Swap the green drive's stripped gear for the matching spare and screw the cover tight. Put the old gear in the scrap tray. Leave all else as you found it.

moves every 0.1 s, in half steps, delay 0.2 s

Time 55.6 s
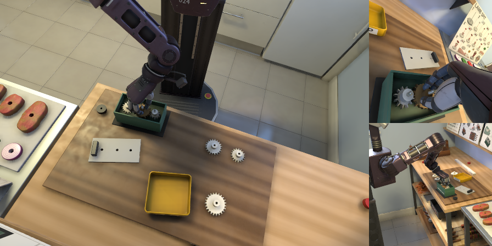C562 R483649341500600500422500437011t513527604i521549605m505551605r492534553l482533548e455559372

R509440486500496500500r500500498l501500498
R520452456500488500500t501510497i499496499r500500498l500500498
R533472422500478500500t501511497i499495499m499494498r499500498l500500498
R543488398500472500500r499500498l500500498
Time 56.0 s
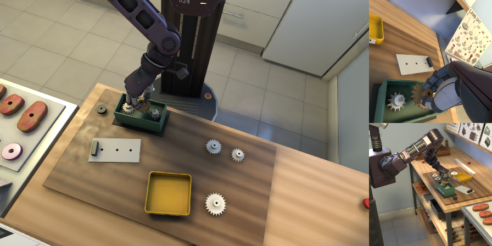C562 R484639339500600500424500436011t513527604i520549605m506551605r492534551l483533546e454552376

R546502389500470500500t501511497r500501498
R547510385500470500500t500512497i498494498m500493497l500501499
R549520385498470499500r500501499l500501499e527580460
R549526385498470499500e527598460
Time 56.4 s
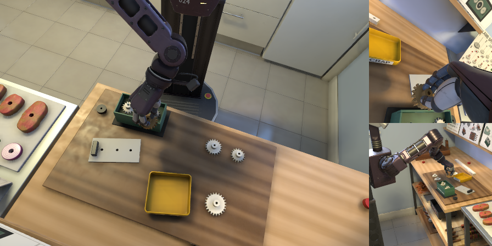C562 R492637319500600501437501422010t513527604i520549605m505551605r492534548l482533544e461558371

R544534388498472499500r499501499l500501499e539604464
R543540392498472499500e562596471
R541548404498474499500
R538552420496476501500
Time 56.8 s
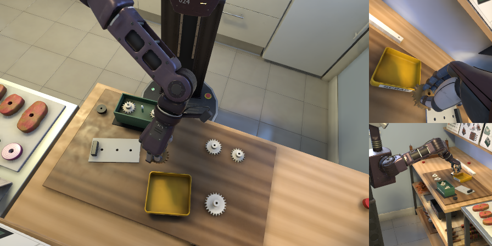C562 R501643293500600502455502410010t513527605i520549605m505551605r491535547l482535543e469578363

R526554445496482501500
R512552475e539570502
R504544495e516550503
R501536503e505536506
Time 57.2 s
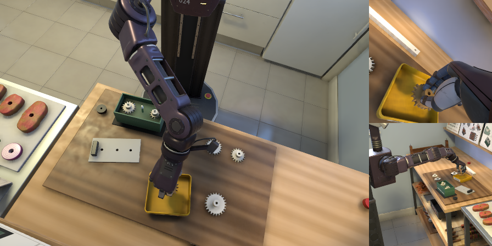C562 R506652282500600501467501406010t513527605i520549605m505551605r491535547l482535543e483593362

R501526503
R501520503
Rt500506498i500497499m500496499
Rt500501500i500499500m500499500
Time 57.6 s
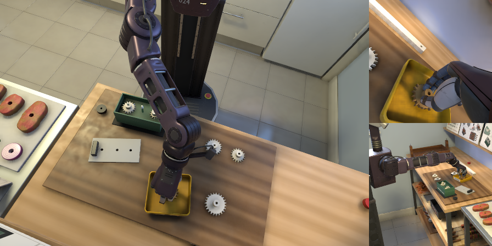C562 R506659281500600500467500406010t513527605i520549605m505551605r491535547l482535543e484599363

Rt500498500i500502500m500502500
Rt500496500i500505500m500504500e497512501
Rt500492500i500511500m500509500r500500501l500500501
Rt500492500i500511500m500509500r500498503l500499503
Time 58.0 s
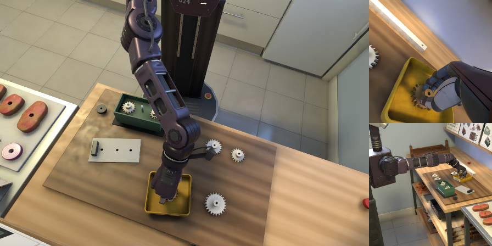C562 R506660281500600500467500406014t513525605i520550606m505552606r491535547l482535543e484599363

Rt500493500m500508500r500499505
Rt500498499m501505499l501499504
Rt500501500i500500499r500500502l500500503
Ri500498500m501501500r500500502
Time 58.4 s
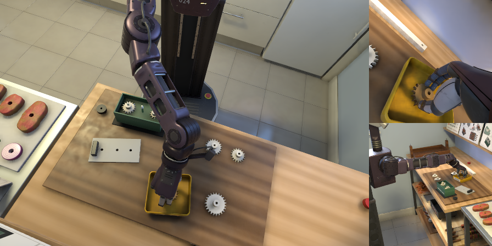C562 R506660281500600500467500406032t513517604i520561605m505562605r491534551l482534546e484600363

R501490503m500497500
R501476503t500501500m500496501r500500502l500500501
R502462501r500500502
R502452501
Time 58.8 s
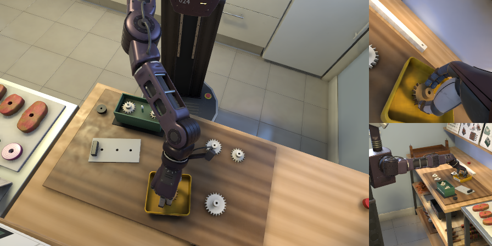C562 R506658281500600500467500406029t513519605i520559605m506561605r491534553l481534548e483599363

R515452518
R537460541r500500501
R560474567
R575486581
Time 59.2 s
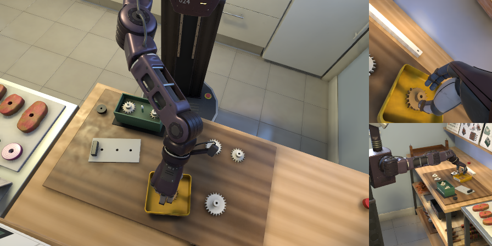C562 R508650283500600500467500406028t513519605i520559605m506559606r491534555l481534549e478592362

R585496590
R589504591
R585512590
R581520589
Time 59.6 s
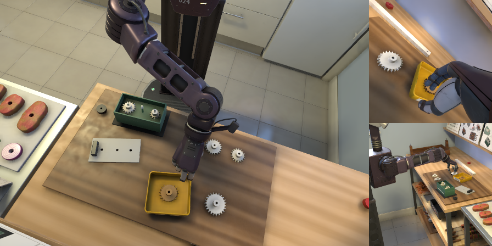C562 R523648299500600499467499406028t513519605i520559605m506559606r491534556l481534549e478588362

R567524574
R550522554e527522502
R530516531e518518502
R513506512
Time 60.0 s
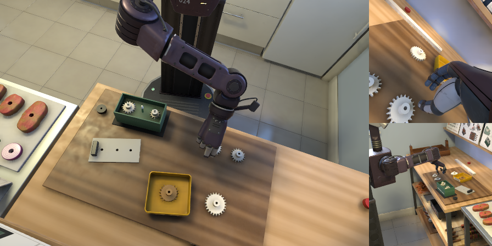C562 R538652315500600500467500406028t513519605i520559605m506559606r491534556l481534549e485590362

hold
hold
R501510503
R503522505
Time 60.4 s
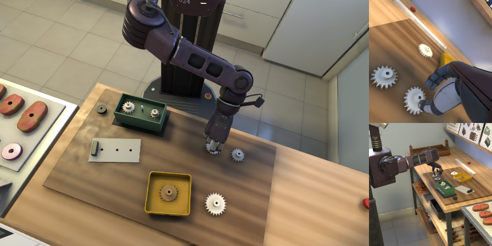C562 R540653317500600500467500406028t513519605i520559605m506559606r491534556l481534549e486591362

R503532505e504530501
R501532503t500505500i500495500m500494500l501499501e497538503
R500526500
R500514500t500505500i500494500m500494500
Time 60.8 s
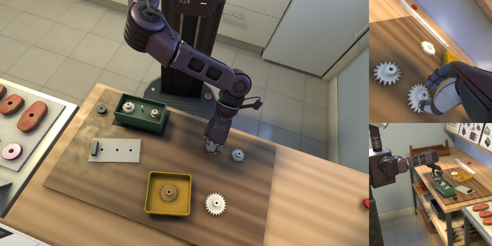C562 R540659318500600500467500406026t513520605i520558605m506558606r491534556l481534549e486596363

Rt500504500i500494500m500494500
R501500503t500504500i500494500m500494500
Rt499504500i500494500m500494500
Rt499500500i500494500m500500499
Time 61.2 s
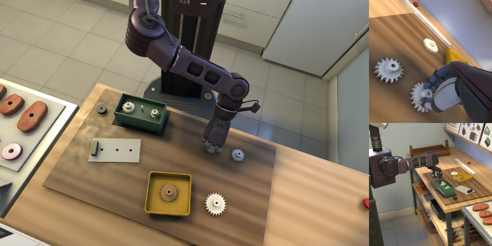C562 R540661317500600500467500406014t513525605i520550606m506551606r491534556l482533550e486598363

Ri500494499
R499496502t500507498i499498499m499496498
R499484502t501513497i499497498m499493498r500500498l500500499
R490460505500504500500t502514496l501500498e493456496
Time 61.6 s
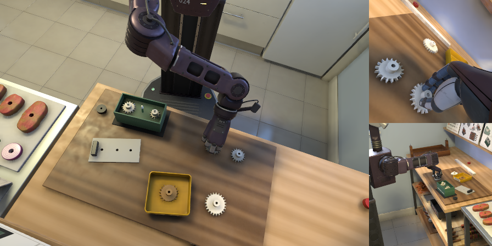C562 R540660318500600500467500406012t512524605i520546606m506550605r491534556l482533550e486598363

R472434514500510500500t501512497i499497499m500493498r500500497
R446420525500518500500m500491497l501500498e462388501
R417420537500526500500t500511497i499496499m500490496r500500498l500500498e451376510
R396426543500532500500t500513496i499496498m499490495r500500498l500500498e445368522
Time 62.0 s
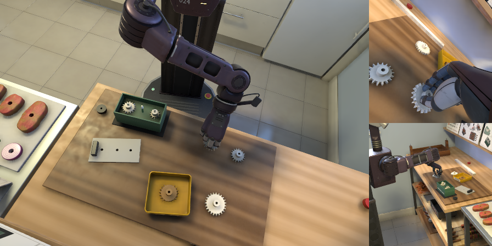C562 R535650320500600500461500408009t514527605i520546605m505550606r492534553l483533548e482585362

R384440549502534501500m499490495r500500498l500500498e445376533
R379454552502534501500r500500498e453380544
R376466555502536501500r500500498l500501498e446404546
R374480554502536501500r500500498e436434543
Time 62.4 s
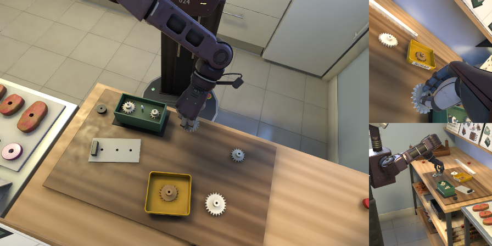C562 R513638329501600500442500418008t514527605i520545604m505549606r492533551l482533546e471560368

R376496553502534501500e437454541
R393508546501528503500e445472533
R422514534501520503500t499514495i500498499m500490495r500501499l500501499
R455514521
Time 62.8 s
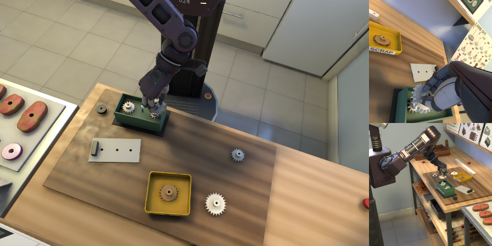C562 R489636339501600500425500434008t514527605i520545604m505549606r492533549l482534544e459549376

hold
R499504504
Rt498513496i499498500r500501499
R502500501500502500500
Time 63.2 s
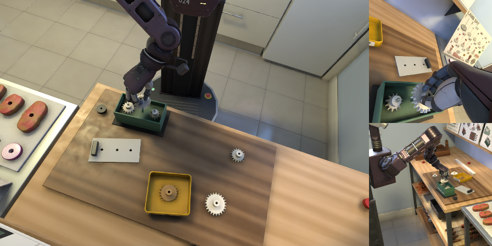C562 R483638341500600500423500437008t514527604i520545604m506550606r492534548l482535543e455550377

hold
hold
R505504497501500509500
R506510494504500514500
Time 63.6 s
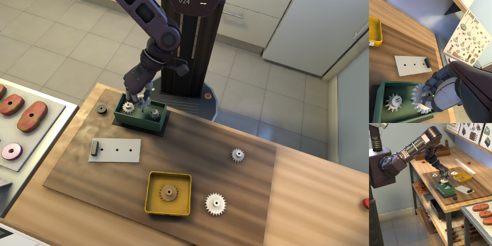C562 R483638341500600500422500437009t513527605i520545605m506550606r492535547l482535543e455550377

R506512495505500512500
R503512499
R499512502
R501512503
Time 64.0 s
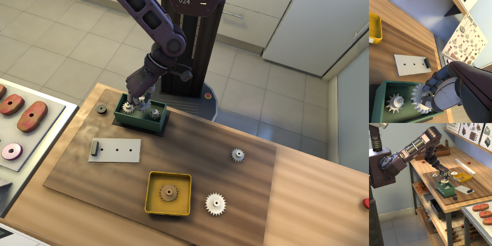C562 R483640340493600503422497437009t513527605i520545605m506550606r492535547l482535543e459551375

Rm499488494r500501499
hold
hold
R502516501
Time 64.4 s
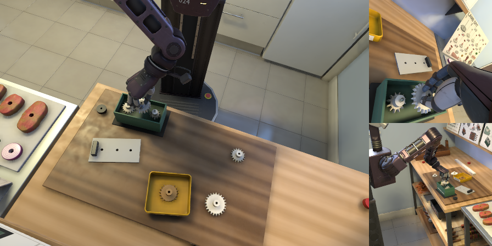C562 R483642340494600503422497437009t513527605i520545605m506550606r492536547l482535543e460553374

R502530501
R502526501
hold
Ri500500499
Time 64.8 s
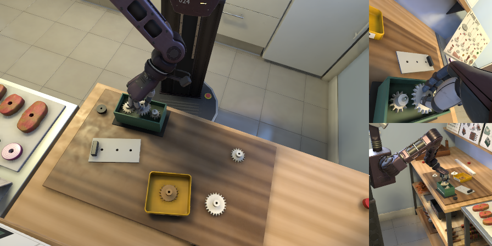C562 R483645340493600502422496437008t513526605i520545605m506549605r492536547l482535543e460555373

hold
hold
R500508500
R498504499
R501504498
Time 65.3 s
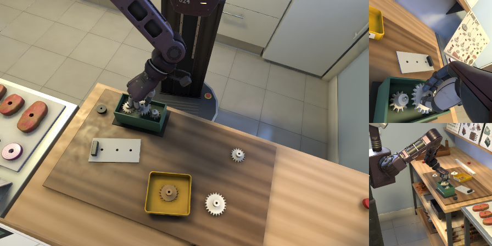C562 R483645340494600502422496437009t513526605i520545604m506549605r492536547l482535543e460555373

R504504499
R503506503
R503504505
R500500506
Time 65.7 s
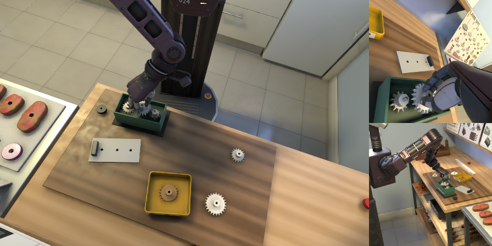C562 R483646340494600503422497437009t513526605i520545604m506549605r492536547l482535543e460555372

R499498504
R499502502
R502504501
hold
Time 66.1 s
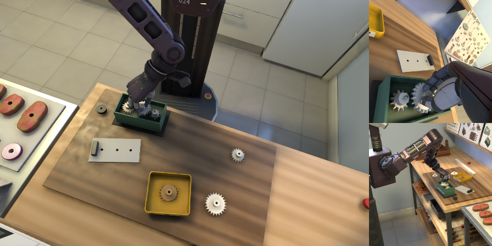C562 R483646340494600503422497437009t513526605i520546604m506549605r492536547l482535543e460555372

hold
hold
R502508501
R502518501
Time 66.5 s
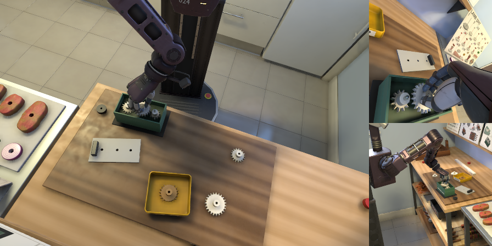C562 R483646340494600503422497437009t513527605i520546604m506550605r492536547l482535543e460556372

R502522501
R501516503
R501508503
hold
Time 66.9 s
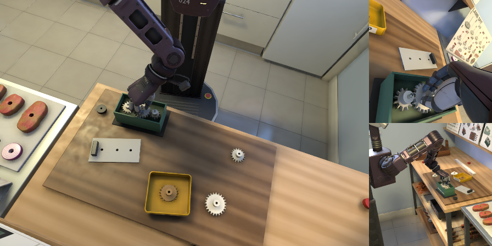C562 R483650340494600503422497437009t513527605i520546604m506550606r492536547l482535543e461558371

hold
R502502501t500510497i500499500m499491496
R502500501t500503499m500497499
R501498503t500499500i500501500m500501500
R501496503t500497500i500503500m500503500
R502484501t500495500i500506500m500505500e505484506
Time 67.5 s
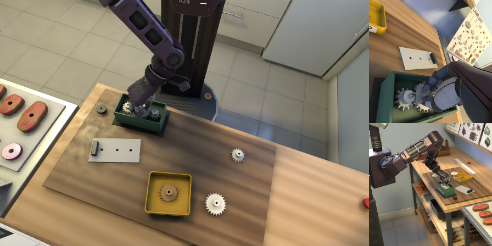C562 R483650340494600503422497437010t513526605i520546605m506550606r492536547l482535543e461558371

R502470501t500493499i501511500m500509499r500499503l500500501
R502458501t500496500i500509501m500506500l500498505
R498454499500502500500t500499500m500502500r500498506l500499504
R477460480501516496500l500499502
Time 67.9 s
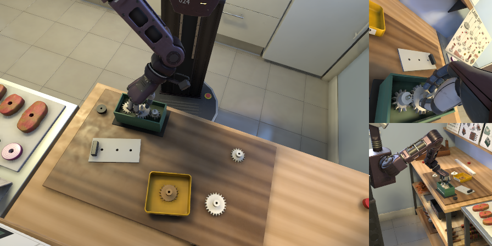C562 R483646340494600503422497437023t513520604i521554605m506557606r492535548l482535544e461554373

R452472460503532490500r500500503l501499502
R427490439505546485500r500500503l501499503
R414506427504552482500r500500502l500500501
R409522423501552484500l500500501
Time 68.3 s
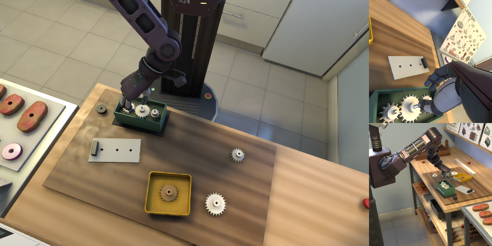C562 R477639335499600505414501449025t513520605i520558605m506558606r492534553l482533548e453554376

R410534425499550485500r500500501l500500501
R419548432498544487500
R430556442497538489500
R452552460496524492500
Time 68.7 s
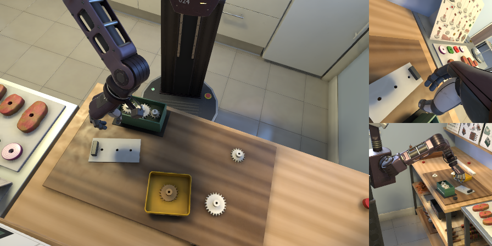C562 R459644320512599504402513482025t513520605i520558605m506558606r492534555l482533550e447566373

R472538476497512497500
R490520491
R499506497
hold
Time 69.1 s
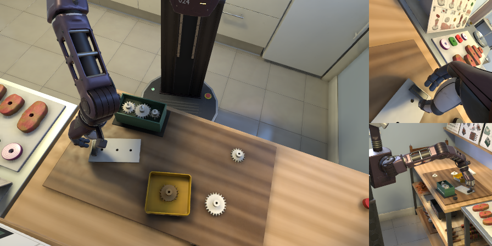C562 R449654312518598501402518498025t513520605i520558605m506558606r492534556l482533550e447575370

hold
hold
R504510501
R506522502499502502500t499505500i500494500m499494500
R506530502
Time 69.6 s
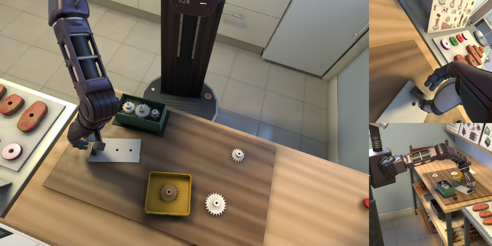C562 R450655312518598501402518497025t513520605i520558605m506558606r492534556l482533550e448576370

R502530501t500505500i500494500m500494500
R502522501t500505500i500494500m500496500
R501512503t500505500i500494500m500500499
Rt500501499i499499499m500498499
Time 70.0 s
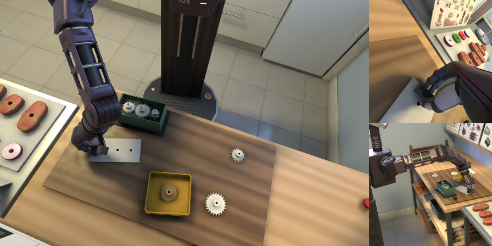C562 R450661311517599500401517498013t512526605i520550606m505551606r492534556l482533550e449580369

Rt501507497i499497498m500495498r500500499l500500499
Rt501513495i498494497m500493497r500500497l501500498
Rt502517494i499492497m500492496
Rm499493497l501500498
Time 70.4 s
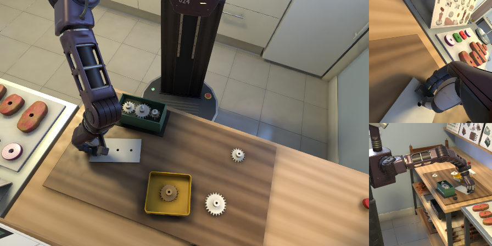C562 R450661311517599500401517498011t513527604i520550605m505550605r492534555l482533549e449580369

R504494501r500500498l500500498
R504480501i498493498r500500498l500500498
R503454503m500493497r500500498l500500498
R503426509501502498500
R510402520499504497500r500500498l500501498
